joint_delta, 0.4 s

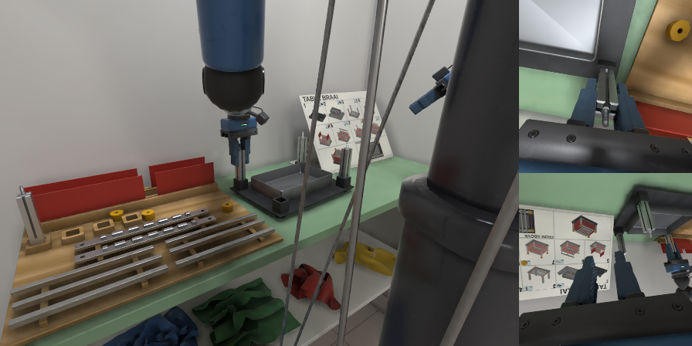R joints 47 2 109 48 -108 -78, 432 -361 252, 47 53 -70, -75 66 0, 26. L joints -9 11 83 0 -95 35, 500 145 105, 0 0 -100, -43 90 0, 26. Torso joints 845. Base. Camera -283 260 362, 91 -20 -35, -22 -98 0

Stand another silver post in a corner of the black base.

R499500500500500501500 L501499498500504499514 B500500500
